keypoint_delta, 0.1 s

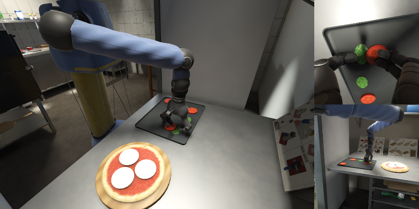R 76 502 579, -6 100 5, -74 -8 67, 50, tips 0 -36 159, 15 37 162, -15 36 162. Base. Camera 516, -2 52 86, 100 4 0

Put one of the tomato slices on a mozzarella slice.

R500497503489500511503501488t500504499i500496499m500496499 B500500500
